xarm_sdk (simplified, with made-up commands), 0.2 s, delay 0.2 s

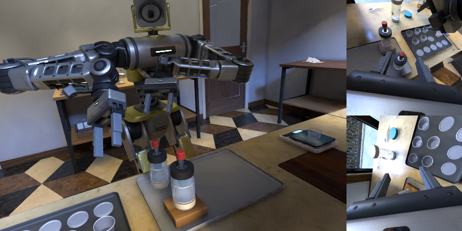R 432 -368 215, 63 -31 -71, -77 -36 -53, 72. L 329 -174 230, 59 -57 -57, -70 -72 0, 60. Base. Camera 890 -473 429, -80 51 -33, 56 83 -8
right.set_servo_cartesian([432.2, -367.6, 214.5, -143.4, -27.5, -84.0])
right.set_gripper_position(559)
left.set_servo_cartesian([328.9, -174.1, 230.4, 179.9, -55.3, -44.0])
left.set_gripper_position(461)
base.move(0.0, 0.0, 0.0)

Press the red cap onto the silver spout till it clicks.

right.set_servo_cartesian([432.2, -367.7, 214.5, -143.4, -27.5, -84.0])
left.set_servo_cartesian([327.1, -172.1, 234.5, 179.9, -55.2, -43.9])
base.move(-0.2, 0.0, 0.0)
